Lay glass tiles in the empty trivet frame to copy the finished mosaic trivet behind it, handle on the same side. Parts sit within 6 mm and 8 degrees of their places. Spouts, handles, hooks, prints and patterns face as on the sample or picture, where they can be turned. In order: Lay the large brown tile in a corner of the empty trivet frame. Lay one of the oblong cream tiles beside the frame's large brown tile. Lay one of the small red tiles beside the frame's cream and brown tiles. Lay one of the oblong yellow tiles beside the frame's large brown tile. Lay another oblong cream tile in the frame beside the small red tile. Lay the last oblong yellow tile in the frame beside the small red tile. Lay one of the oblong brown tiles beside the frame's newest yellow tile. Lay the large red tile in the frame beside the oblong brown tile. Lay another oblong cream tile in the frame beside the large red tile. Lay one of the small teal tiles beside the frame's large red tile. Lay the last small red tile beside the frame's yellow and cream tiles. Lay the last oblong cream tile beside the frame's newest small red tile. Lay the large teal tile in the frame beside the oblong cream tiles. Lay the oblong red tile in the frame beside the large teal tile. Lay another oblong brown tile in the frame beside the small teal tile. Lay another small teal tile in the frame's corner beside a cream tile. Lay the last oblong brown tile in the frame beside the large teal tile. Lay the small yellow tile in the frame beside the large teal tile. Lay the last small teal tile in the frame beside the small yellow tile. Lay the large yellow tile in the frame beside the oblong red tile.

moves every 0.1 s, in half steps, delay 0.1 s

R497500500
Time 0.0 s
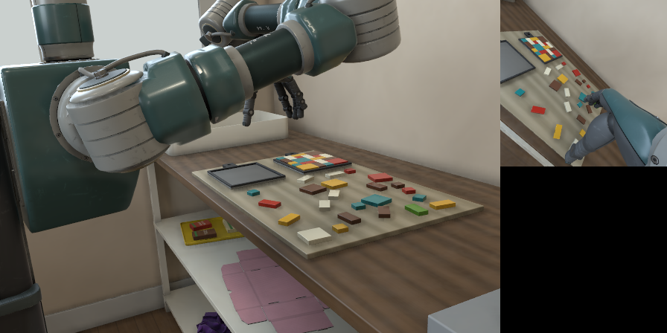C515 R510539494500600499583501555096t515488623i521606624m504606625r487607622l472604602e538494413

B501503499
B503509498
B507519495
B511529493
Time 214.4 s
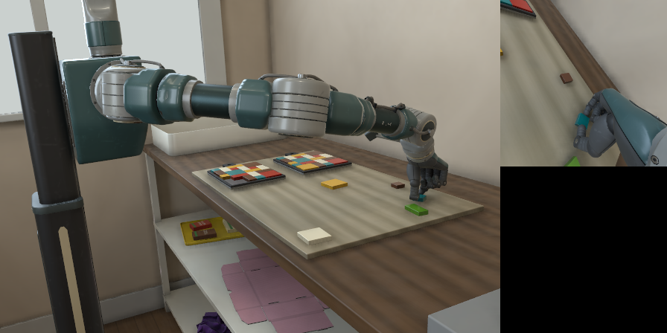C515 R595598511498600499562501579010t517528606i518564608m506544573r490541565l479539559e519527445

Rt500508497i501491497m500500497r500500497l501500497
Rm500500497r500500497l501500497
Rm500500497
Ri502491496m500500497r500500497l500500498
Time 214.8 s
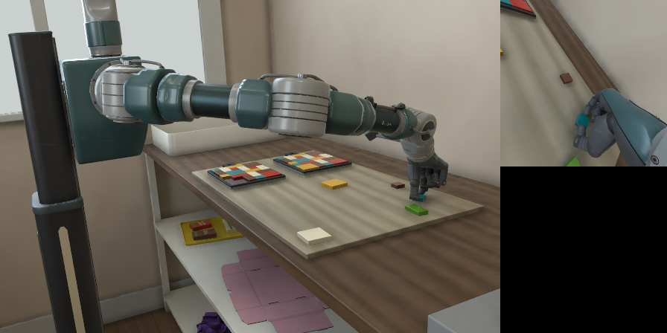C515 R595597511498600499562501579010t517528607i518564608m506544569r490540561l480539555e519527445

hold
Rm500500497r500501497l500501498
R497494501
R496484501m500500497l500501498
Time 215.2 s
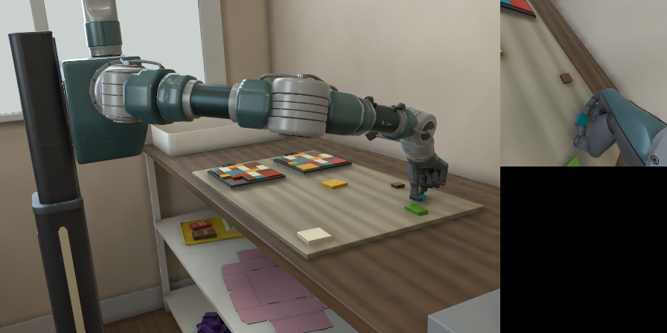C515 R595597511498600499562501579010t517529607i518564608m506544566r491541558l479540553e519527445

R485474508501502498500m500501498r499501498
R465468516501504498500
R440470529500506500500e494470479
R420474540500508500500t501508496m500501499r500502499l500501499e491464476
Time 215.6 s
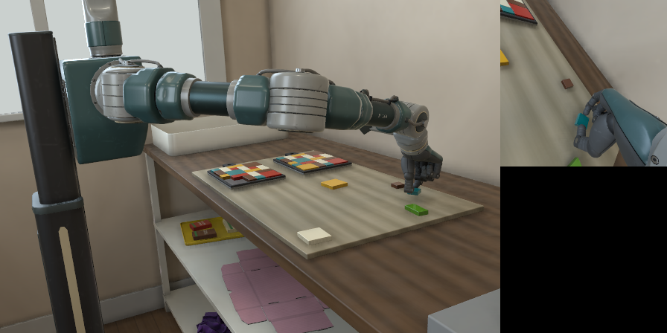C515 R591593513499600500563501578010t517528607i518564608m506545563r490542556l479540551e518525442

R405480550500510500500
R397484553500512500500
R395488555499512502500
R395490555499512502500
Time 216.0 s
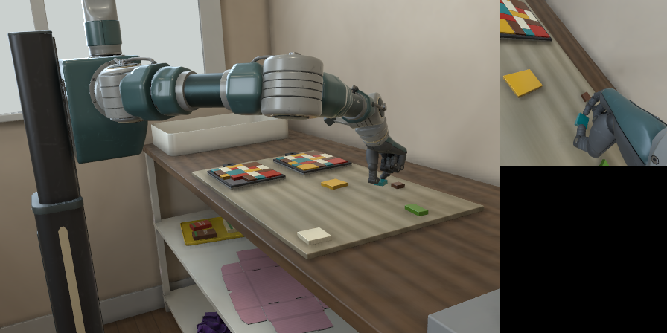C515 R573589523500600500568501573011t518529607i518564608m506545562r490543556l478541550e516518437

R392492556500512500500
R392494556500512500500
R392494556500514500500e513500525
R395496555499514502500e519502540
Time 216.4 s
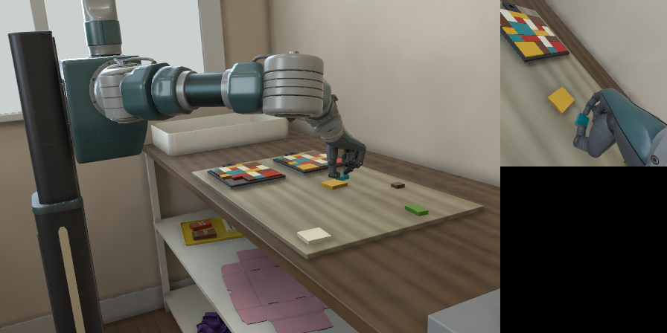C515 R552588534500600499574501567011t518529607i518564608m506545562r490543556l478541550e516518439

R394496557499512502500e522502551
R394498557502512501500e523506560
R393502554500512500500
R393498554500512500500
